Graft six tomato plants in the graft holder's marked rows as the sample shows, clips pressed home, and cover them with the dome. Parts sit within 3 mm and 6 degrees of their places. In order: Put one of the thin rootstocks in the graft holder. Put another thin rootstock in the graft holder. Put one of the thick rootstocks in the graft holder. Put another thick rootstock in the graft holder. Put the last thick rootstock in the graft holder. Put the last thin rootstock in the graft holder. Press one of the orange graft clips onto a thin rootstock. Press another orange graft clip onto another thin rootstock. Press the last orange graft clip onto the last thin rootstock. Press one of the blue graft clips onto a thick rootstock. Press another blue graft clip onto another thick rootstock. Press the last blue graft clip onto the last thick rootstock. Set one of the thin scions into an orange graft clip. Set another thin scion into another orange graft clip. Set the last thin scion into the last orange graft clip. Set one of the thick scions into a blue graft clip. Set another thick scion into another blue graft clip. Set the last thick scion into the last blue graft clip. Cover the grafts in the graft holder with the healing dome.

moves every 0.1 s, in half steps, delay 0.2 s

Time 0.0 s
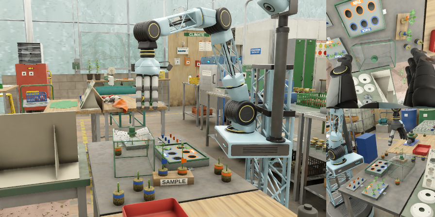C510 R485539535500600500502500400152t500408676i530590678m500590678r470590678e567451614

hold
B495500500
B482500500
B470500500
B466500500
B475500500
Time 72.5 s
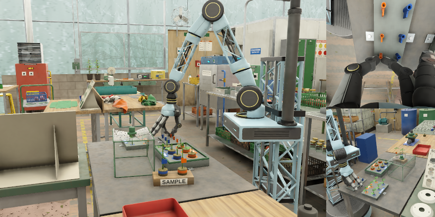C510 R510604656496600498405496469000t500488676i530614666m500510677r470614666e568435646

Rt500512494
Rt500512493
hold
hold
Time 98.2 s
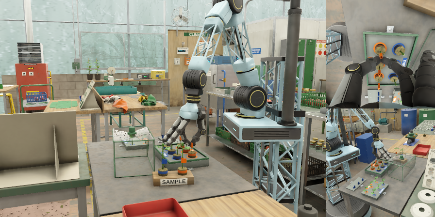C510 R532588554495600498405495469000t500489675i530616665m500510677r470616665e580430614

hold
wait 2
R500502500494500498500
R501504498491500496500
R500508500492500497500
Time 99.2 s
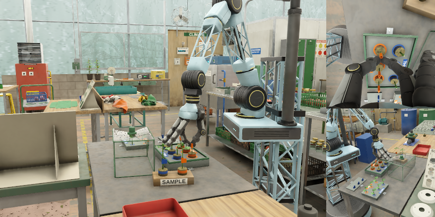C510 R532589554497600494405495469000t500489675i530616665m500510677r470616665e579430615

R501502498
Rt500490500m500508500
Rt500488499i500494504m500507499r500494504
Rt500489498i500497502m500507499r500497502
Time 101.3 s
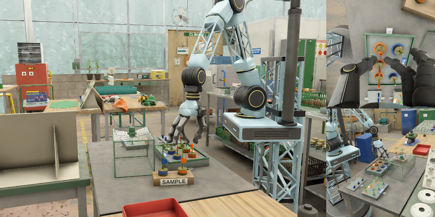C510 R532584555497600494405495469016t500479676i530587678m500519678r470587678e584429617

R465494602503500500500i500494501r500494501
R463502606i500494500r500494500
R464506607i500495500r500495500
R464510607i500495500r500495500
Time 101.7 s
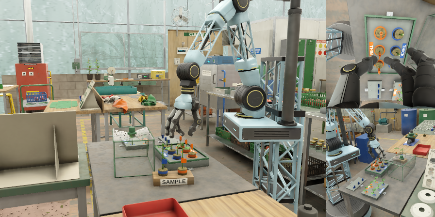C510 R526580570497600494405495469016t500479676i530579680m500519678r470579680e590427623

R464512607503500502500i500495500r500495500
R465514605i500495500r500495500
R467516604i500495500r500495500
R465516605503500500500i500495499r500495499
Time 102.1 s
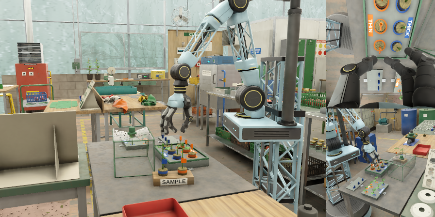C510 R518582592497600495405495469016t500479676i530573680m500519678r470573680e590426628

R464518604i500495499r500495499e469508534
R464518604504502501500i500495499r500495499
R464520604i500495499r500495499
R465522602
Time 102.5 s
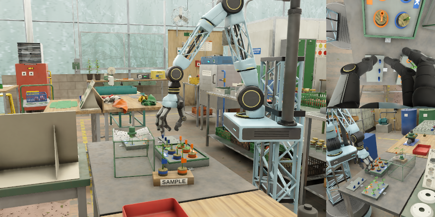C510 R511585613497600495405496468016t500479676i530566679m500519678r470566679e586428634

R467524604
R465526602503500502500
R468532595
R473538581
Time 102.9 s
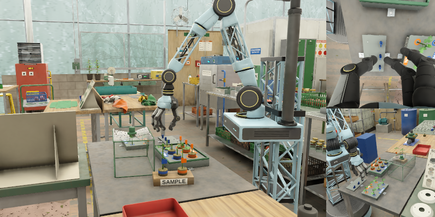C510 R504590635497600496405496469016t500479676i530561678m500519678r470561678e578430641

R482546553
R490548528
R498542506
R500532500
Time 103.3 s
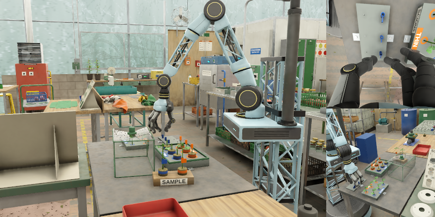C510 R498597651496600497405496469016t500479676i530561678m500519678r470561678e569435650

R500518500502500501500
R500508500
hold
hold
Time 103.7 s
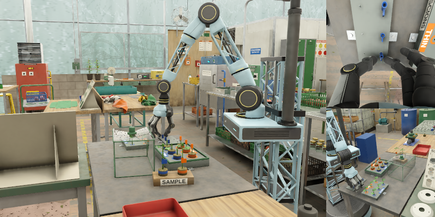C510 R498604652496600498405496469016t500479676i530561678m500519678r470561678e563438651

hold
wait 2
Rt500508500m500489498
Rt500516498
Rm500490498
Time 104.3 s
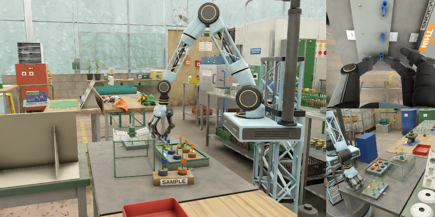C510 R498605652496600498405496469016t500479676i530561678m500519678r470561678e563438651

Rt500510498m500494499
Rm500489496
Rm500486494
Rm500485493
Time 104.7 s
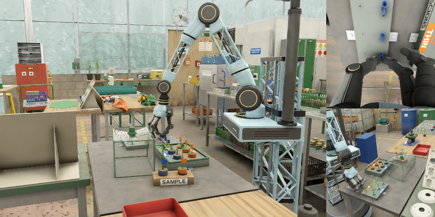C510 R498605652496600498405495469000t500490676i530561678m500512678r470561678e563438651

Rm500485493
hold
hold
R500486500
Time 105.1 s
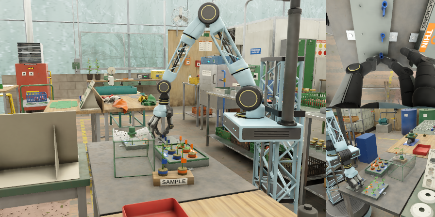C510 R498605652496600498405495469000t500489676i530561678m500511677r470561678e563438651

R500470497
R502452480
R503444458
R506444429
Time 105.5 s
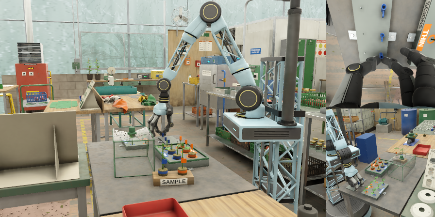C510 R498601652496600498405495469000t500489676i530561678m500511677r470561678e565437650

R508448405500500503500
R510456392
R510460388499500502500
R509464389497500500500
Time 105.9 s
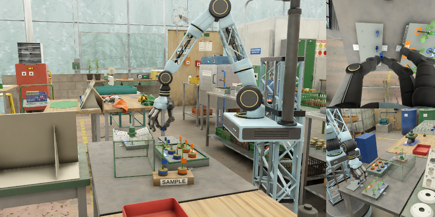C510 R499590636494600499405494469000t500489676i530561678m500511677r470561678e575431642

R508464388
R510466388499498502500
R510470385498498503500
R510476385
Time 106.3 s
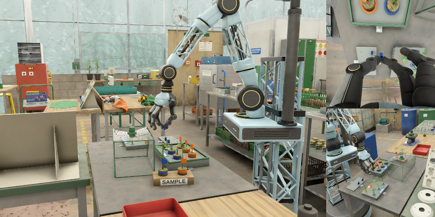C510 R501582613493600498405493469000t500489676i530561678m500511677r470561678e582429634

R509482389498500503500
R507494403
R507504420
R503516453497500500500
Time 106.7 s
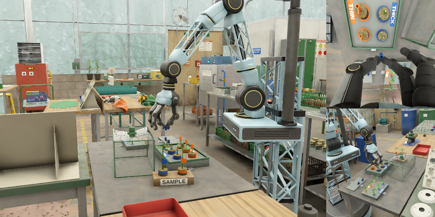C510 R504578590491600498405491469000t500489676i530561678m500511677r470561678e585428628

R501522481
R501516498
hold
hold
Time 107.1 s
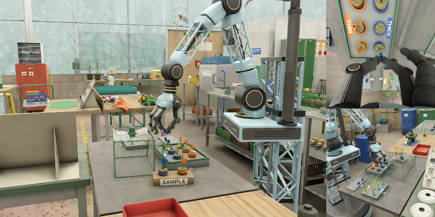C510 R504581582491600497405490469000t500489676i530561678m500511677r470561678e581429624

R499500502
R499502502
hold
hold
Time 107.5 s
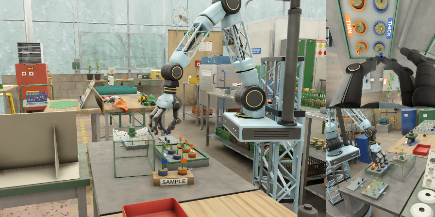C510 R504581582491600497406490469000t500489676i530561678m500511677r470561678e580429624

hold
R500510500501500496500e479506505
R499520502504500491500e463512504
R496524502
R498522499
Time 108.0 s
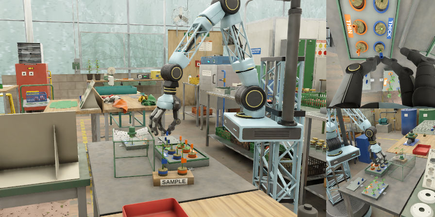C510 R504582582493600497405492469000t500489676i530561678m500511677r470561678e579430625

R503516500
R502512501
R500510500
R500510500
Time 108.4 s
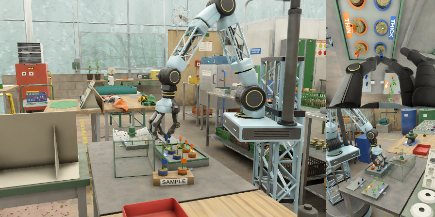C510 R504587582495600498405495469000t500489676i530561678m500511677r470561678e573432624

R500512500
R500512500
R500510500
hold
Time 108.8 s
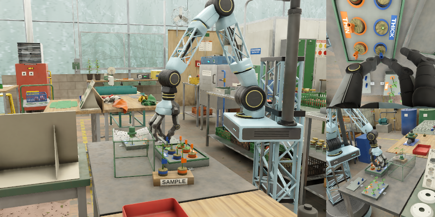C510 R504589582495600498405495469000t500489676i530561678m500511677r470561678e572432624

R500498500
R500494500
R500492500
R500490500
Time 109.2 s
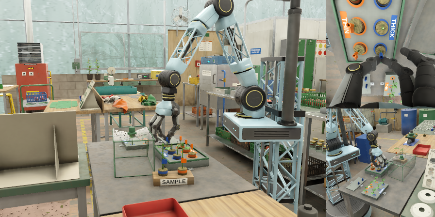C510 R504589582495600498405495469000t500489676i530561678m500511677r470561678e571433624

hold
R500496500
hold
hold
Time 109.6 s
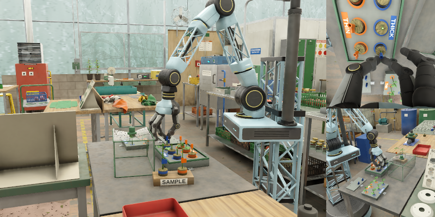C510 R504588582495600498405495469000t500489676i530561678m500511677r470561678e572432624

hold
R500502500494500498500
R503504500491500496500
R502508501492500497500
R500510500
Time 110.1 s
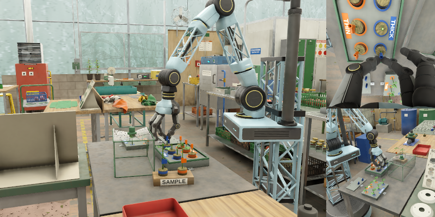C510 R504588582496600496405495469000t500489676i530561678m500511677r470561678e572432625

hold
hold
hold
hold
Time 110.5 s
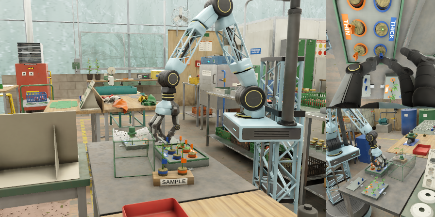C510 R504589582496600494405495469000t500489676i530561678m500511677r470561678e571433626

Rt500490500m500508500
Rt500488499m500507499
Rt500489498m500507499
Rt500493500m500507500
Rt500499501m500503502
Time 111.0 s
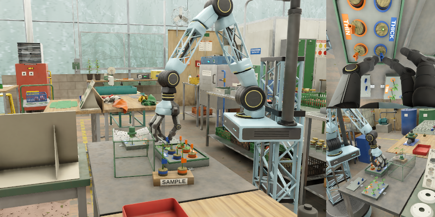C510 R504589582496600494405495469011t500481676i530561678m500516676r470561678e571433626

Rt500501501m500500502
hold
hold
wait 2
R500486500
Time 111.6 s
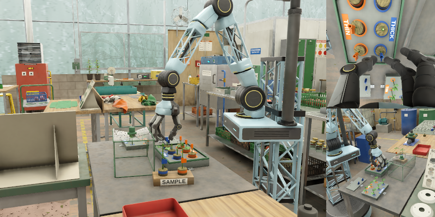C510 R504589582496600494405495469016t500479676i530561678m500519678r470561678e571433626

R500472503
R500464514
R498468530
R496480561
R497494588503500500500
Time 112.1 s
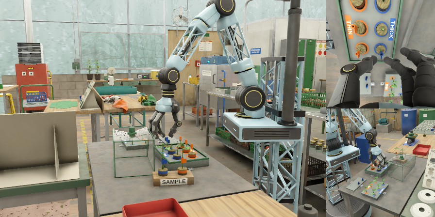C510 R504585583496600494405495469016t500479676i530561678m500519678r470561678e575431627

R496508607
R496516610503500500500
R496522610
R496524610504500501500
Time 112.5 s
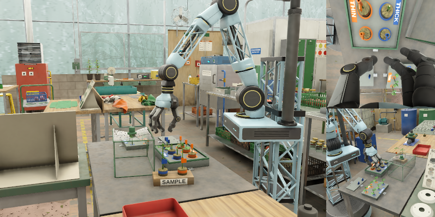C510 R504583598496600495405495469016t500479676i530561678m500519678r470561678e579429631

R497528608
R497532605504502501500
R497538598
R497546588504500501500
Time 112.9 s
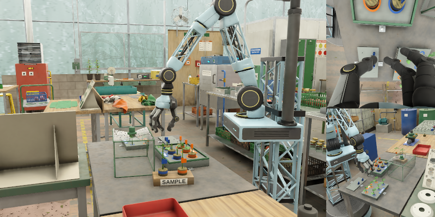C510 R503588621496600496405495468016t500479676i530561678m500519678r470561678e578430638

R499554558
R500556527
R501546506
R500532500
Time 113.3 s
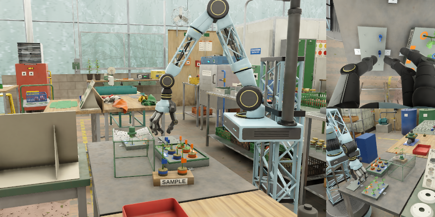C510 R502597638496600498405496469016t500479676i530561678m500519678r470561678e571433644

R500516500
R500508500
hold
hold
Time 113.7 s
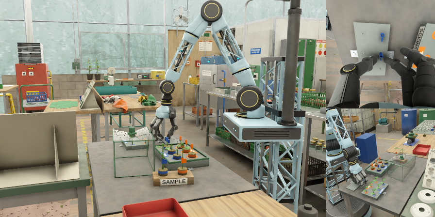C510 R502604639496600498405496469016t500479676i530561678m500519678r470561678e564436646

hold
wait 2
Rt500510499m500489498
hold
Rm500490498
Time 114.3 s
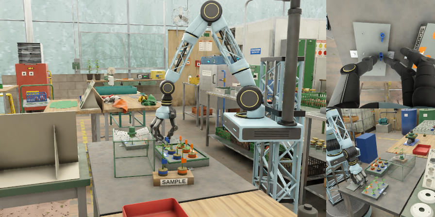C510 R502605639496600498405496469015t500479676i530561678m500518678r470561678e564436645

Rt500505500m500495499
Rt500507499m500492498
Rt500509498m500488496
Rt500510496m500486494
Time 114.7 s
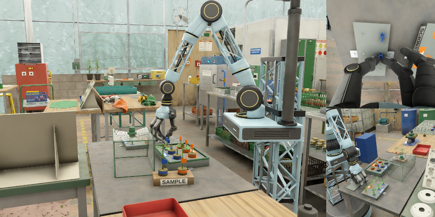C510 R502604639496600498405496469000t500487676i530561678m500510677r470561678e564436645

Rt500511495m500485493
Rt500512493
Rt500512492
hold
hold
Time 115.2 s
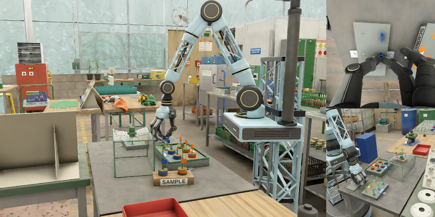C510 R502604639496600498405496469000t500489676i530561678m500510677r470561678e564436645

R500486500
R500472497
R500456486
R503450468
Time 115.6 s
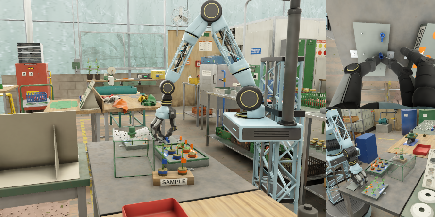C510 R502604639496600498405496469000t500489674i530561678m500510677r470561678e565436645

R505448440499500502500
R510452416
R511458400499500502500
R510464395
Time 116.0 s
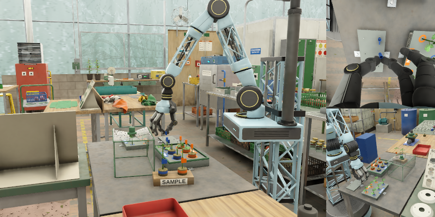C510 R503594633495600498405495469000t500489674i530561678m500510677r470561678e574432641

R510466395499500502500
R510468395
R510468395499500502500
R510472395499500502500
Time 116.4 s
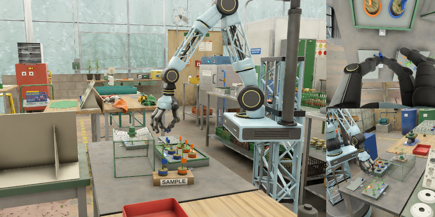C510 R505586612494600498405494469000t500489674i530561678m500510677r470561678e581429633

R510474395
R510476395499500502500
R510480395498500503500
R511486398e487504481
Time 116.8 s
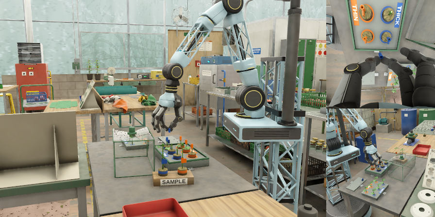C510 R507580590493600498405493469000t500489674i530561678m500510677r470561678e584428627

R510498412
R507510434497498500500
R503518461
R501520484
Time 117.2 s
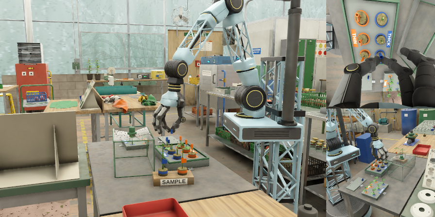C510 R509577570491600498405491469000t500489674i530561678m500510677r470561678e582429622

R500514500
R500506503
hold
R500500500
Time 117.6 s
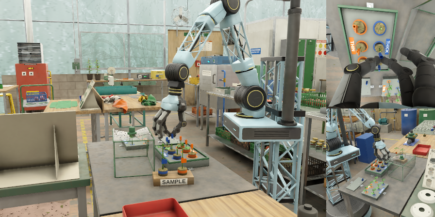C510 R510581565491600497406491468000t500489674i530561678m500510677r470561678e578430620

hold
hold
hold
R499512502498500506500
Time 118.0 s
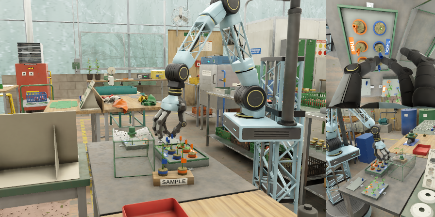C510 R510581565491600497406490469000t500489674i530561678m500510677r470561678e578430620

R500522500496500512500
R501526498
R500520500
R499516502
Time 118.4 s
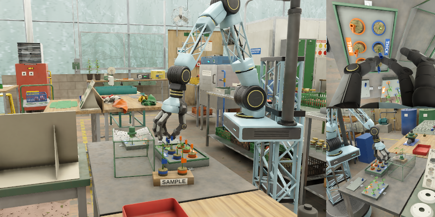C510 R510584565486599495406485469000t500489674i530561678m500510677r470561678e578430620

R500512500
R501510498
R500510500
R499512502
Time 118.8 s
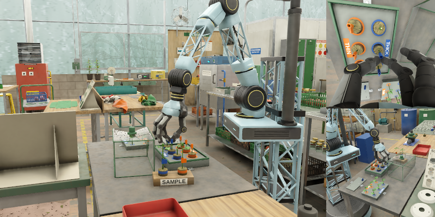C510 R510587565486599495406485469000t500489674i530561678m500510677r470561678e576431618

R500512500
R500510500
hold
R502498501
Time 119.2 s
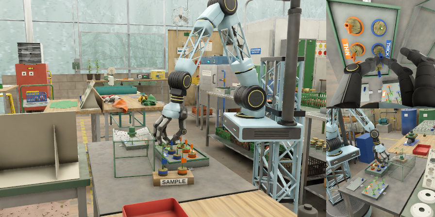C510 R509589565486599495406485469000t500489674i530561678m500510677r470561678e574432617

R500494500
R500490500
R500490500
hold
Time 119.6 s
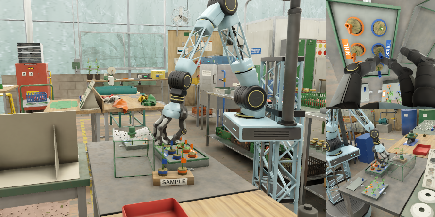C510 R509589565486599495406485469000t500489674i530561678m500510677r470561678e574432618

R500496500
hold
hold
hold
